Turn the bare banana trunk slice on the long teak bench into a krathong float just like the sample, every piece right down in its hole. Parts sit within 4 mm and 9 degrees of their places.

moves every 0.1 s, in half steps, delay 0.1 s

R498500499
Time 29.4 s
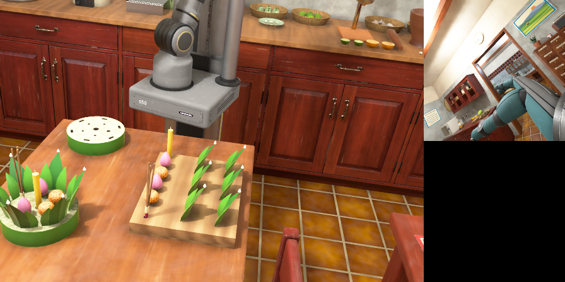C531 R411563535470495405409472531081t513490603i518589604m503590605e501561627

R497502497
R495504488504500499500
R493510473511498497500
R490518452520494495500
R487528430529490493500e461478469
R487540410537486491500e449474458
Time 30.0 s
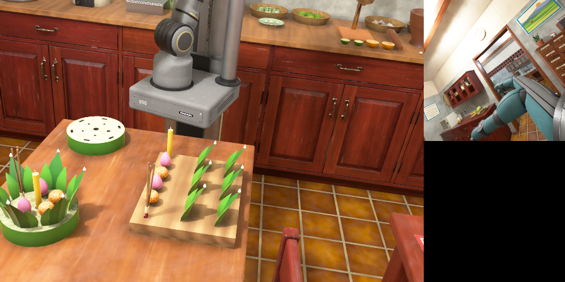C531 R410565530471502404408471527081t513490603i518589604m503590605e500559625

R489554392546482489500e438474446
R498566375551476489500e431476434
R510580360554466490500e423480422
R525592349557458488500e416486412
R541602345557448488500
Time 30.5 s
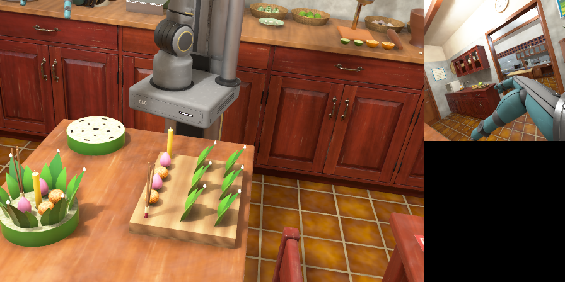C531 R411580505489537408404473501081t513490603i518589604m503590605e486554613

R560610344553440489500
R577614349548432490500
R594612357540426490500e413538390
R603606370530420487500e417552391
R609596384520418487500e425562393
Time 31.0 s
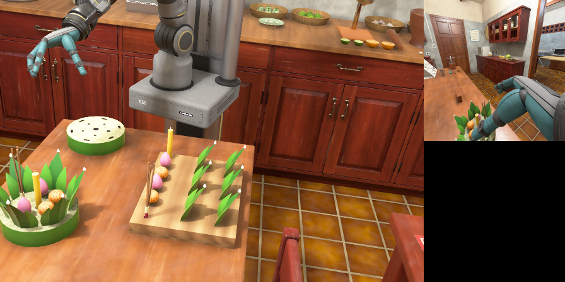C531 R429607471536568437417492444081t513490603i518589604m503590605e464559586

R609586403509420488500e431572401
R604576420499424487500e439578411
R594566436491430487500e449582420
R582554449485438486500e458582431
R568544462481446487500e466578441
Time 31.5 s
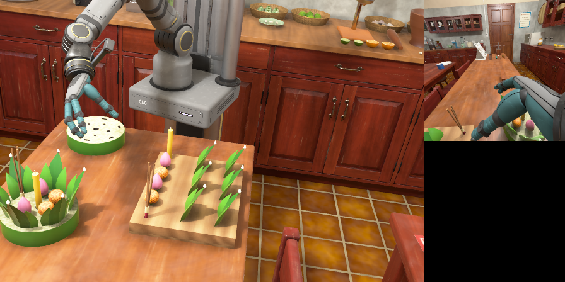C531 R450622456567566465454499411081t513490603i518589604m503590605e453571570

R555534473480456489500
R542526482482466489500
R530518487484474492500
R519514492487484494500
R509508496493492496500
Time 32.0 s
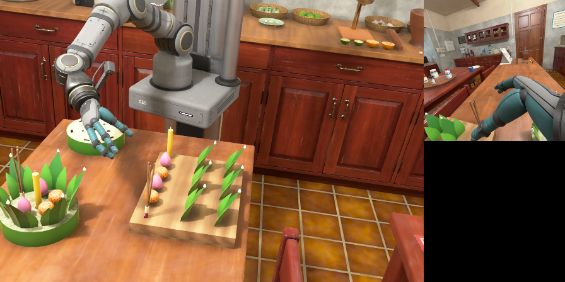C531 R461629451580557479481489402081t513490603i518589604m503590605e447586560

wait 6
R498498501
hold
hold
R503504505493494502500
R506512508486488507500t500502501i500498501m500497500
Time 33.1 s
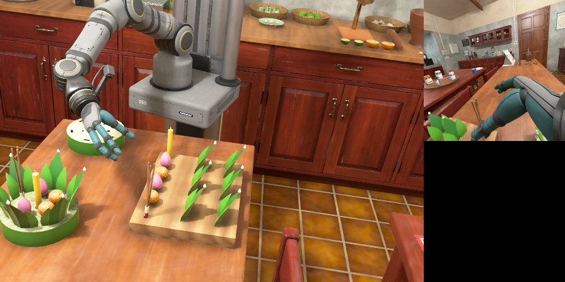C531 R462629451581555479483487402081t513490603i518589604m503590605e446588559

R514528516479484509500t500508501i500492501m500492500
R521544522475480510500t500511501i500489501m500488500
R526556528475480508500t500513500i500488500m500488500
R528560526475480508500t500511500i500489500m500488500e482528499
R526554519478484506500t500511500i500489500m500489500
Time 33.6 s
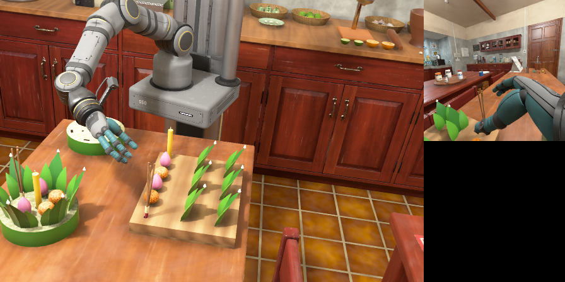C531 R465638455580557480497471404060t513503605i518575605m503576605e442593560

R522542510482486506500t500509500i500495500m500496500
R513526506t500502500i500499500m500499500
R506512502496496501500t500502500i500498500m500499500
R501502502498498499500t501512498i500490499m500494499
Rt500501500i500498500m500498500
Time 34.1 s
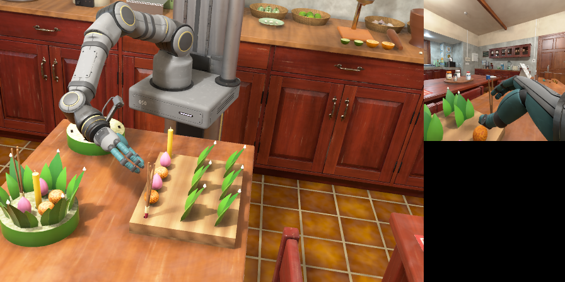C531 R469645457579558481505462408044t513512605i518567606m504569605e441596559

Rm500499500
R498502499
R501514498
R504528499
R509542498
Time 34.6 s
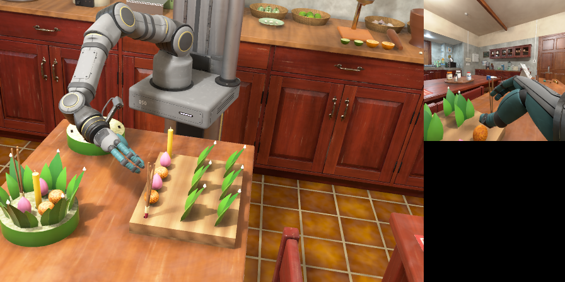C531 R469646457580557481506461408041t513512605i518566606m504566605e440598558

R511548499
R511546499
R511536499
R509522498
hold
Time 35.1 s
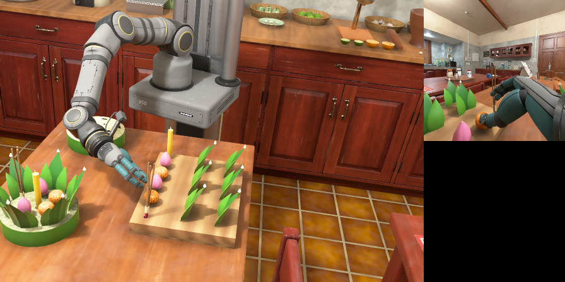C531 R471655456580557481506461408041t513512605i518566606m504566605e440603556

hold
hold
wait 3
R504512499
R511526499
R517534498
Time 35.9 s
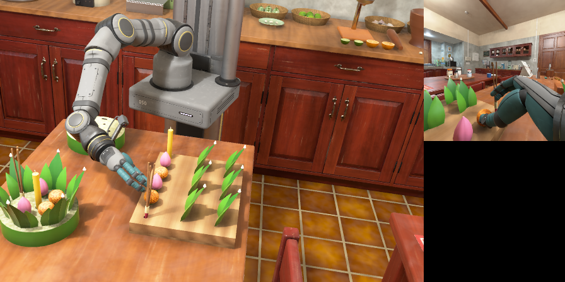C531 R473658456580557481506461408041t513512605i518566606m504566605e440605556

R518534496
R513526497
R509520498
R504510499
hold
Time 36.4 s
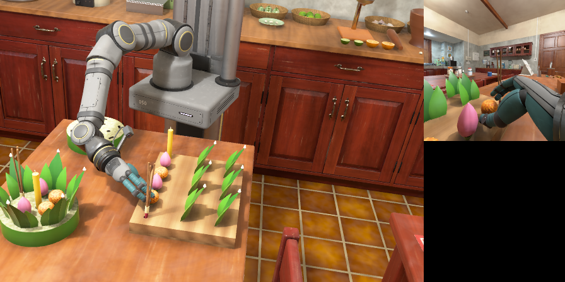C531 R475663455580557481506461408041t513512605i518566606m504566605e441608554

hold
R500500500t500503500i500497500m500497500
Rt500505500i500495500m500495500
Rt500505500i500494500
Rt500505500i500494500m500495500
Rt500504500i500494500m500495500
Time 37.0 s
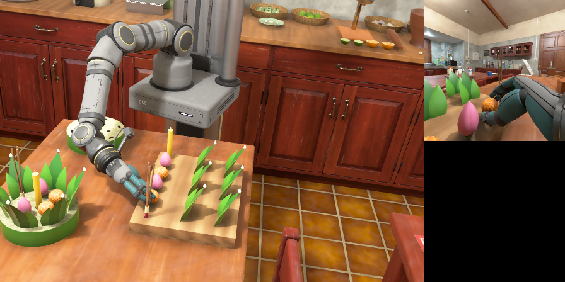C531 R476664455580557481506461408032t513517605i518561606m504562605e441609554

Rt500504500i500494500m500495500
Rt500499500m499500500
Rt500504499i500497499m500500499
R499498502t500507499
R499492502m500498500
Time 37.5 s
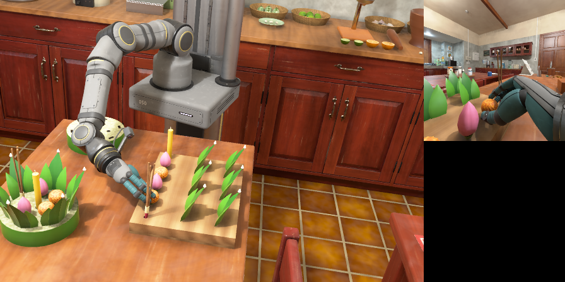C531 R476664455580557481506461408027t513519605i518556606m503559605e441609554

R499484502t500505499i500497499
R500474500
R500468500
R498462499
R499462502
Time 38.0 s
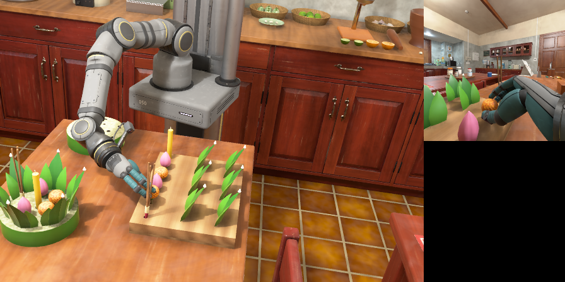C531 R476659455580557481505462408026t513519604i518556605m503558605e441605555

R499472502
hold
hold
hold
R488484513500508500500
R475472533500514500500
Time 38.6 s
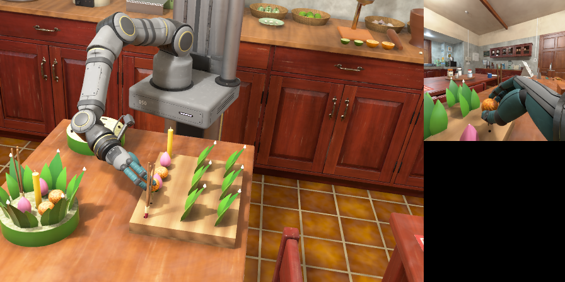C531 R476655455580557481505462408026t513519604i518556605m503558605e441602556

R455464562500520500500
R438466587500522500500
R427470603502520501500t501505499
R421474610502518501500t501506499i499496499
R421478610502516501500m501498499
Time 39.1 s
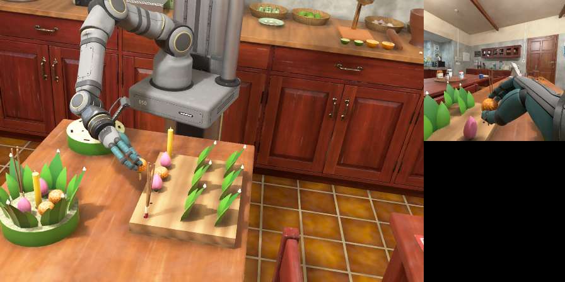C531 R466649468576557470493461408026t513519604i518556605m503558605e433590570

R419482611501516498500e491442589
R419486611501514498500
R417488610501514498500
R419490611500514500500
R417492610500514500500
